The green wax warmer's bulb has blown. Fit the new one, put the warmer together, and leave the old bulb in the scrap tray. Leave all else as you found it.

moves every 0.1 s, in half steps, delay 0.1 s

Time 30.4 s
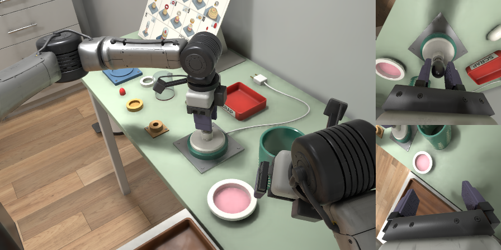C540 R534614339495588548597516480094e549624253 L503643416500600500543500590031e423602435

L500500500502614500500e500488502
L500498500500612500500
L500498500500612500500
L500502500500614500500
L500500500500614500500
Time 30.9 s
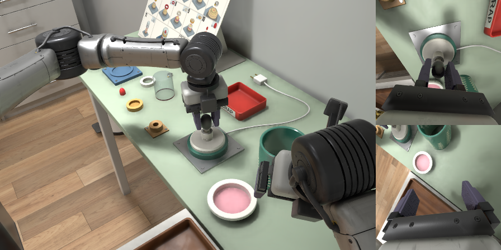C540 R534614339495588548597516480094e549624253 L503643416500600500599500511031e424600436

L500500500500614500500e500490502
L500500500500614500500
L500500500500614500500
L500500500500606500489
L500500500500570500500
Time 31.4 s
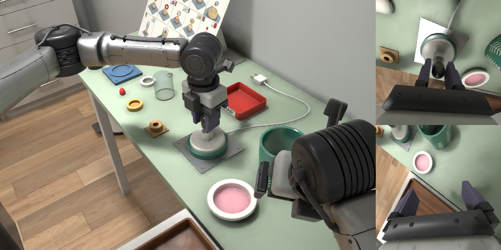C540 R534614339495588548597516480094e549624253 L503643416500600500560500420031e424599436

L500500500500522500500
L500500500500462500500e496498501
L500500500500414500500
L500500500500390500500
L500500500500386500500e498504500
